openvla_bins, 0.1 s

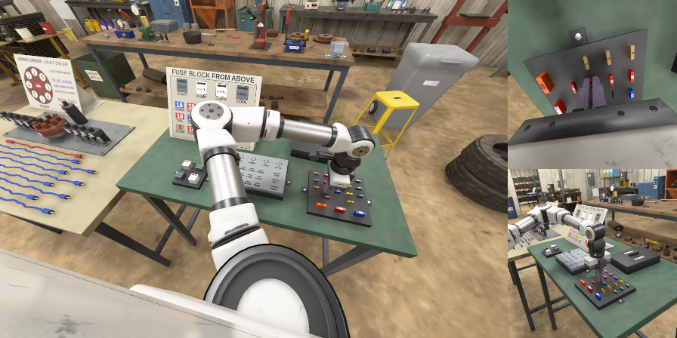R 263 71 606, 0 63 78, 24 -75 61, 4. Base. Camera 542, 0 -64 -77

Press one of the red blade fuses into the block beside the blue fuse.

128 124 123 128 128 128 0 128 128 128
